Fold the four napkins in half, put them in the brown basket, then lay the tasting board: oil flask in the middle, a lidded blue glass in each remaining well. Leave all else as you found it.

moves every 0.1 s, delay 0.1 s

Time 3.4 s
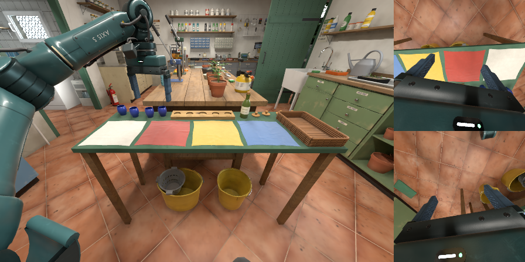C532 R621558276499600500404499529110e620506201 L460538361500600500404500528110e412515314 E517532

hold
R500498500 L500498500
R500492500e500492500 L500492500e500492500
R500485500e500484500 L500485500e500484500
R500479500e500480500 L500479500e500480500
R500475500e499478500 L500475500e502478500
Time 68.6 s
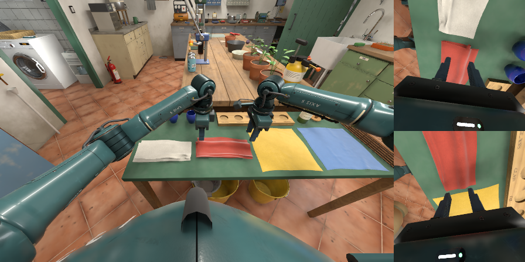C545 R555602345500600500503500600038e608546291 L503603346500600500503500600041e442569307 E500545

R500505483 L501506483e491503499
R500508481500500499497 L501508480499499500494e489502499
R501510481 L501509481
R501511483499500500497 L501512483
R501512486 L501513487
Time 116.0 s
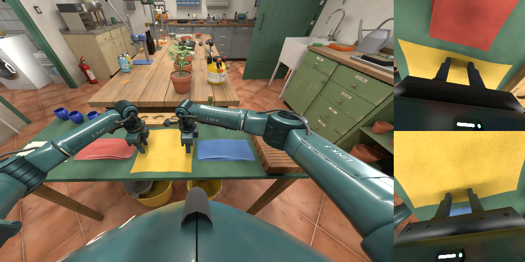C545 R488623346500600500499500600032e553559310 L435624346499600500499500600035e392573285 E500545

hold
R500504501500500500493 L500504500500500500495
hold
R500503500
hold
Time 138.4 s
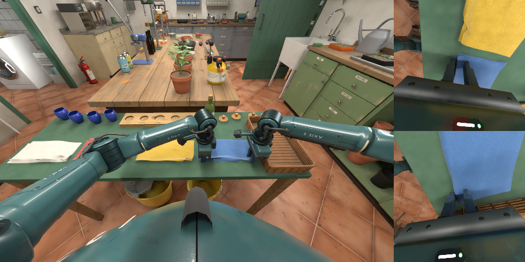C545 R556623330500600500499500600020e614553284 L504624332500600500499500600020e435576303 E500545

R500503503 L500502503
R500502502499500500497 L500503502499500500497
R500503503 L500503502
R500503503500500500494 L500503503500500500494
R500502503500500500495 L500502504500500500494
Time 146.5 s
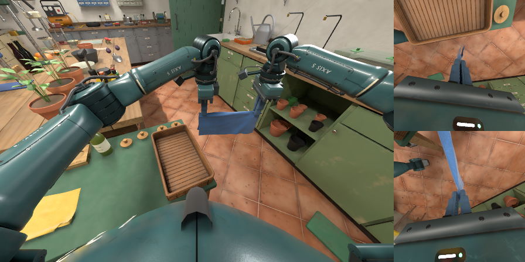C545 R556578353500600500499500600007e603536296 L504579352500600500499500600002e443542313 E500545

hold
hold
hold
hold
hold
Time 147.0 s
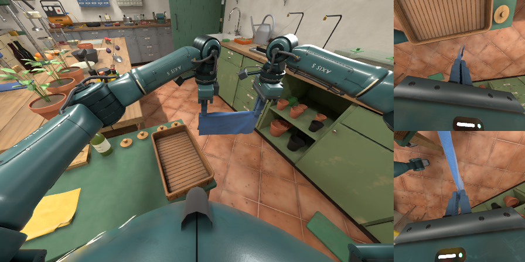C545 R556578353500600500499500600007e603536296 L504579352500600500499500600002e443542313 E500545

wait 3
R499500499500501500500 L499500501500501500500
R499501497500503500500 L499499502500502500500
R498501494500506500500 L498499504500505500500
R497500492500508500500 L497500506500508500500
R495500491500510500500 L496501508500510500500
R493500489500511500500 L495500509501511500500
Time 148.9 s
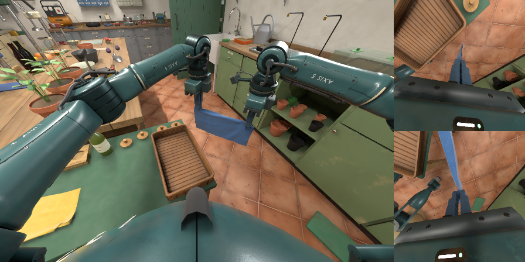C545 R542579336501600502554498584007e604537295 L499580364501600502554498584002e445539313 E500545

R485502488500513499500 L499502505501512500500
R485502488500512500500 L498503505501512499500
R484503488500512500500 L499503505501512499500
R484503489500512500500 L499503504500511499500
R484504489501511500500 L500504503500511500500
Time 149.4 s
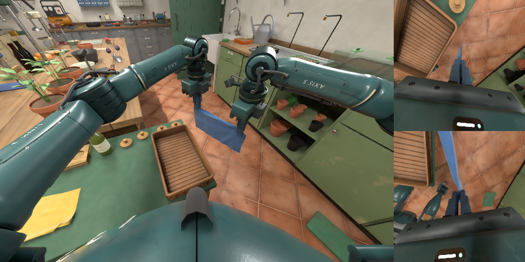C545 R533581329503600502574497567007e600537298 L498582367503600502574496567003e445539313 E500545

R483506489501511499500 L500506503501512500500
R482507490500512499500 L499507502501512499500
R482507491500512499500 L498507502501511499500
R483507491501510499500e488497507 L499507501501510499500
R484507492501509500500e487499507 L499507501501509499500
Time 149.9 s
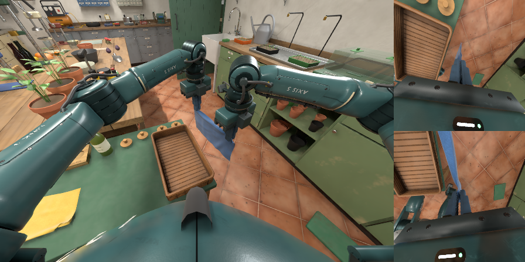C545 R524584324505600503586494551007e593538303 L498585368504600503586495551003e444541313 E500545

R486506493500508500500 L499506501500508499500
R489505494500507500500 L499505500500507499500
R492504496500504500500 L500505499500505499500
R495502498500502500500
L500501500501501500500
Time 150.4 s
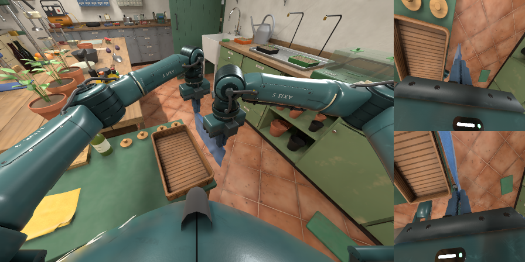C545 R518587321506600503591494540007e588539305 L497588368507600502591493540003e443543313 E500545

hold
R500500500
hold
hold
R500500500500501499500
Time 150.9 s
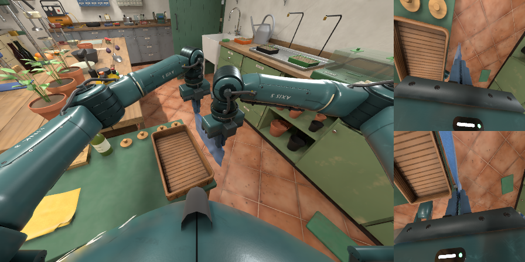C545 R518587321506600503591494540007e588539305 L497588368507600503592493539003e442543313 E500545

hold
R500500500500500500500
R500500500
hold
R498501499 L498500500
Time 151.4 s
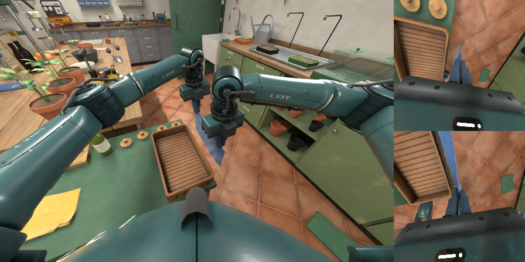C545 R518587321506600503592493539007e588539305 L497588368507600503592493540003e442543313 E500545

R497502498500500499500 L497501499499500500500
R494503498501500498500 L494502498
R492504497 L491503497500500499500
R489505496 L489505496
R488505495500500499500 L488506496501500499500
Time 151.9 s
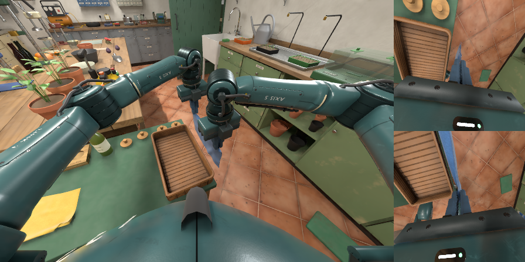C545 R514589319508600504592491539007e584539307 L494589367507600503591492540003e437545313 E500545

R487506495 L487507495501500498500
R486507494501500499500 L486507495
R486507494501500498500 L486506495500500499500
R486506494501500498500 L486506494501500498500
R486507494501500498500 L486507494
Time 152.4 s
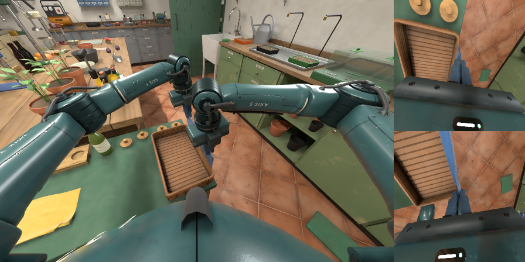C545 R506592316511599505591488539007e575540310 L486593364511599504591489539003e426548311 E500545

R486507494 L486507494501500498500
R487507494500500498500 L486507494500500498500
R487507494501500498500 L486506495500500498500
R486506494501500498500 L486507495501500498500
R486506494501500498500 L487507494501500497500
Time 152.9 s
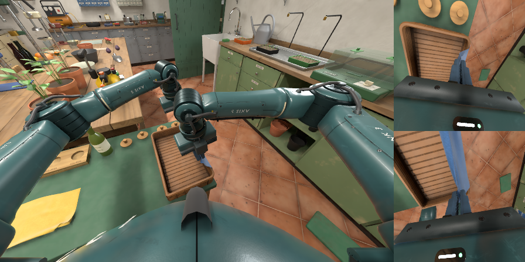C545 R500596313515599506591484539007e566542312 L479596361514599506591485539003e415552307 E500545

R487507494501500498500 L487507494501500497500
R487508494501500497500 L487508494501500498500
R487508494501500497500 L487508494501500498500
R487509494501500498500 L487509495501500497500
R487509494501500498500 L487509495501500497500
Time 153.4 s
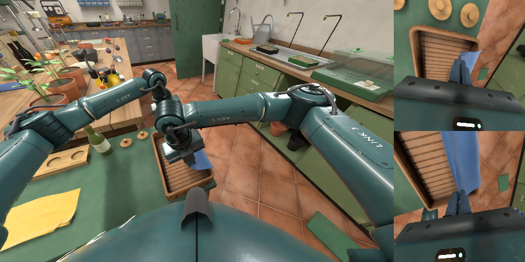C545 R492600310520598508590479538007e555544312 L472601358519598508590480539003e406556303 E500545

R487509494501500498500 L487509495501500497500
R488509494502500497500 L487510495501500498500
R489510495502500497500 L488510495501500498500
R488510495501500498500 L489510495501500497500
R488511495501500498500 L489510495502500497500
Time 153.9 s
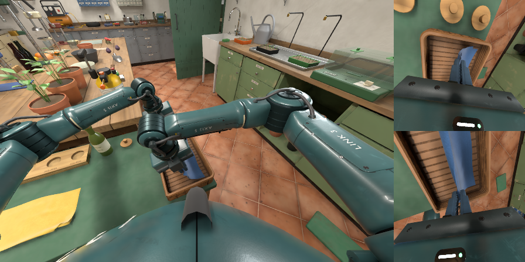C545 R485606307525596511589473538007e545546311 L464607355524596510588474538003e398559297 E500545

R489511495501500497500 L488512495501500497500
R490512495501500497500 L489512496501500497500
R491512496501500498500 L491512497501500498500
R492512496501499499500 L492512497501500498500
R494511497 L494511497
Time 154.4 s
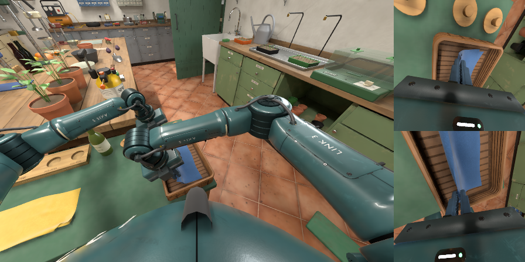C545 R480612305529595512587468537007e536549309 L459613352529595512587469538003e392562291 E500545

R496509498500500499500 L495509498
R497507498 L497507499
R498504499 L498505500
R499502500
hold
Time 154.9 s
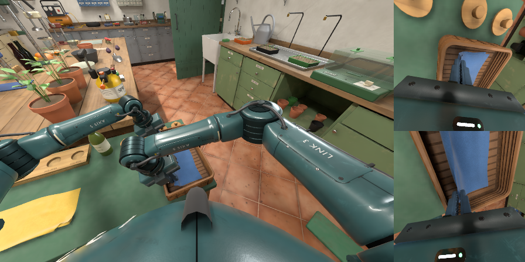C545 R478616304530594513587467537007e534551309 L457617352529595512587468538003e391564290 E500545

hold
hold
R500500500500500500509 L500500500501500499514
hold
L500500500500500500500
hold
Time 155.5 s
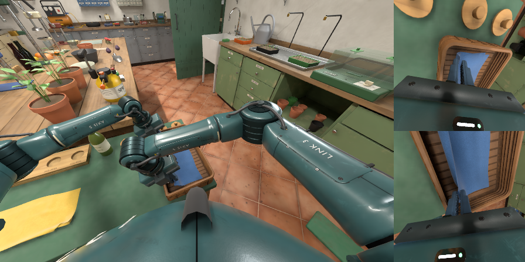C545 R478616304530594513587467537007e534551309 L457617352530595513587467537016e391564289 E500545

hold
hold
R500499499 L500499500
R500497499500500501500 L499497500
R498494499 L498495499501500500500
R497491499 L497492498
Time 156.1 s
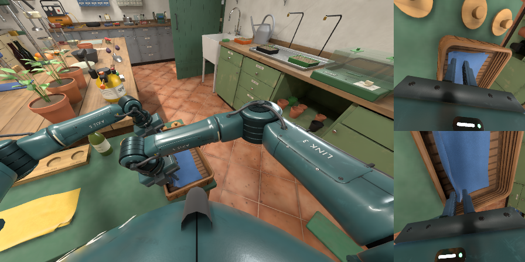C545 R478615304529595513587468537016e534550309 L457616352530595513587468537017e390563289 E500545

R496488499 L496488498
R495486498 L495485498
R495486498 L495485498
R496486498e496489500 L496486498
R497487499500499500503e499485501 L496487499500499501503
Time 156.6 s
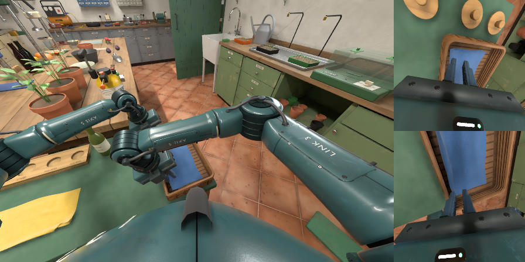C545 R475607303529595513587468537016e532546309 L455608350530595513587467537017e388560288 E500545

R499489500500498501500 L497489499499498501500
R502491502499496502503 L496491498499496502506
R506492504498493503500 L493492497498493503500
R509492505497489505504 L491493496497489505509
R510493507496486506500 L489494495496486506500
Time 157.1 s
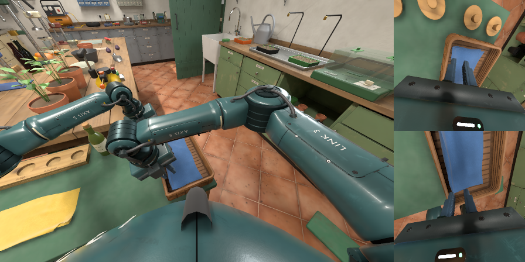C545 R477602304524596513585472546025e538541311 L452603349525596514584472546019e387557288 E500545

R511495509496485506503 L488495493496484506505
R511496510496484505500 L487495491496484506500
R511496511496483505503 L488496491495484505504
R510497511496484504500 L489497491495484504500
R509498510496485503500 L491498491496485504500
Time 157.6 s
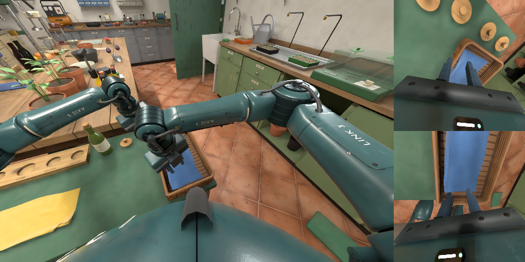C545 R483599309509599511567486573032e552541312 L445600344510599511567486573033e385555287 E500545

R507498510497486502500 L492499491497486503500
R507499511497487502500 L493499490497487502500
R506499511497487502500 L493499490497487502500
R506499511497487502500 L493499490497487502500
R505500511498487501500 L494500490497486501500
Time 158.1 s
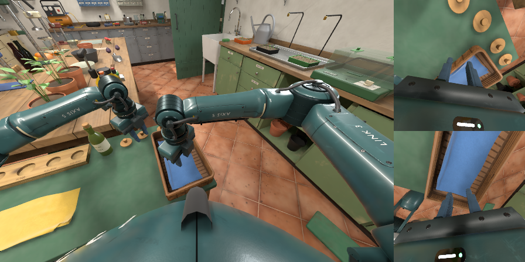C545 R486598315503600507548493587032e560541312 L441599340503600508548492587033e384554286 E500545

R505500511498486501500 L495500490497486501500
R504499512497486501500 L495499489497487501500
R504499513498487500500 L496499489498487501500
R503500512498487500500 L497500489498487500500
R502500512498487500500 L498500489498487500500
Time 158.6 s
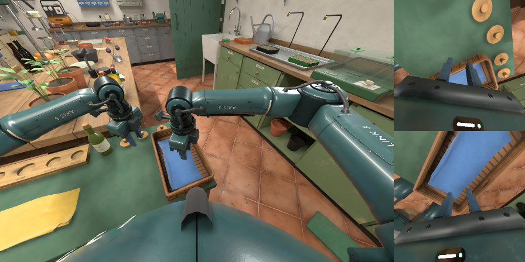C545 R489598321501600503524497597032e563542312 L438599334500600504524496597033e381554283 E500545

R501500511499488500500 L498500490498488500500
R501500510500490500500 L498500491498490500500
R500499508500492501500 L499500492499492500500
R500499506499493500500 L500500494500494500500
R501500504500496500500 L500500496500496500500
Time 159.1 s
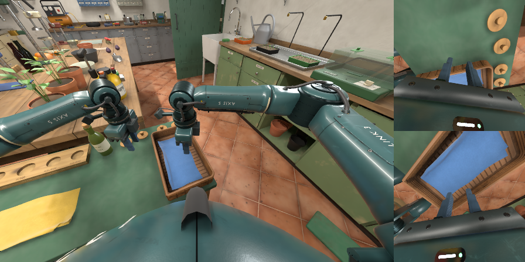C545 R489598327500600500504500600032e563542312 L438599329500600501504499600033e380554281 E500545

R500500502500498500500 L500500498499497500500
hold
L500500500500500500500
hold
hold
B499501501
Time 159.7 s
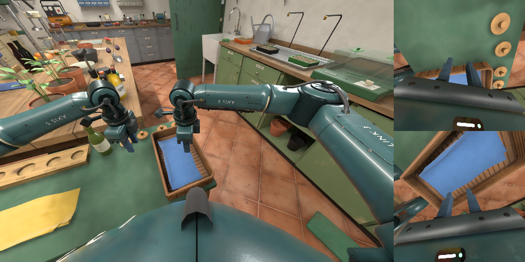C545 R489598327500600500501500600032e563542312 L438599328500600501501499600033e380554281 E500545

B497505504
B495509509
L499500500 B493514514
B490518518
B487522521
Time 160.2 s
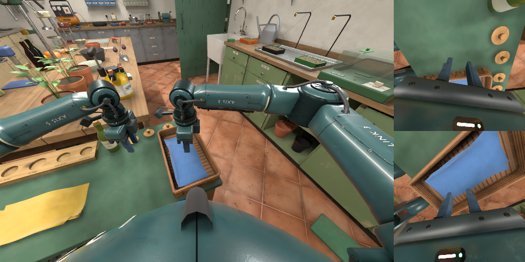C545 R489598327500600500501500600032e565542312 L437599328500600501501499600033e381554283 E500545

B485526525
R500500500 B483529528
B482532531
B481533533
B479535534
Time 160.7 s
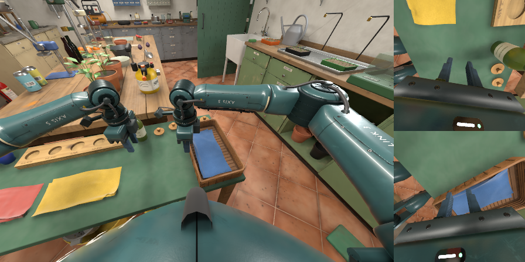C545 R489598327500600500501500600032e563542312 L437599328500600501501499600033e380554281 E500545

B479535535
B479536536
B479536536
B479535534
B480533533
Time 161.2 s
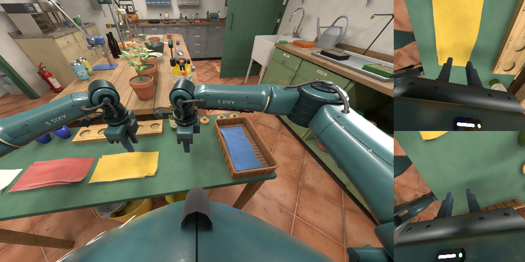C545 R489598327500600500501500600032e563542312 L438599328500600501501499600033e380554281 E500545

B482531531
B484529528
B486526524
B487522521
B490517518
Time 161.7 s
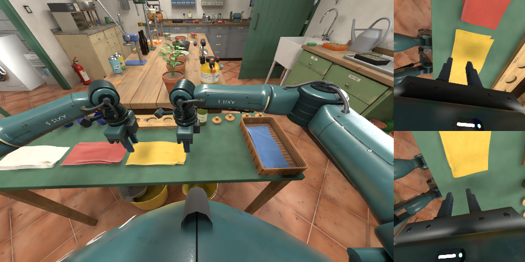C545 R489598327500600500501500600032e563542312 L438599328500600501501499600033e380554281 E500545

B492513514
B495509508
B498504504
hold
hold
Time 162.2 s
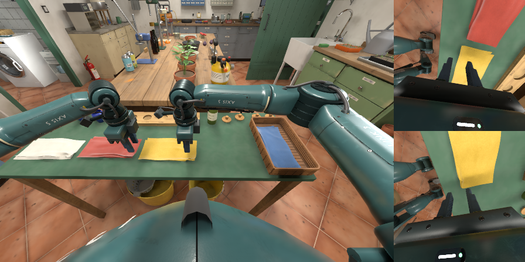C545 R489598327500600500501500600032e563542312 L438599328500600501501499600033e380554281 E500545

hold
hold
R500503500 L500503500
R501507500 L501507501
R501513501500501500500 L501513502500501500500
R501516501 L501517502
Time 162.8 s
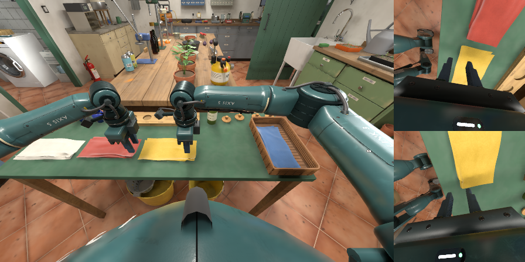C545 R489600327500600500501500600032e563543312 L438601328500600501501499600033e380555281 E500545

R501518500 L501518502500501500500
R501519500500501500500 L501518502500501500500
R501518501 L502518502
R501518500 L502518503500501500500
R501518500500501500500 L501518502
